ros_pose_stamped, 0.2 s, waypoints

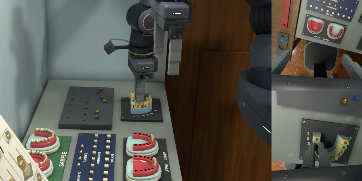R 439 -192 58, 0 0 -100, 4 -100 0, 7. L 451 96 275, 0 0 -100, 0 -100 0, 110. Base. Camera 686 934 580, -19 -90 -40, -98 19 4
right_pose: {position: {x: 0.4395, y: -0.1924, z: 0.0581}, orientation: {x: -1.000, y: -0.021, z: 0.000, w: 0.001}}
right_gripper: {position: 0.0073}
left_pose: {position: {x: 0.4513, y: 0.0960, z: 0.2747}, orientation: {x: -1.000, y: 0.000, z: 0.001, w: 0.000}}
left_gripper: {position: 0.1100}
base: {forward: 0.0000, left: 0.0000, turn_left: 0.000}

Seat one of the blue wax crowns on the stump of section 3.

right_pose: {position: {x: 0.4398, y: -0.1923, z: 0.0572}, orientation: {x: -1.000, y: -0.021, z: 0.003, w: 0.002}}
right_gripper: {position: 0.0173}
left_pose: {position: {x: 0.4510, y: 0.0958, z: 0.2747}, orientation: {x: -1.000, y: 0.000, z: 0.000, w: 0.000}}
base: {forward: -0.0006, left: 0.0000, turn_left: 0.000}
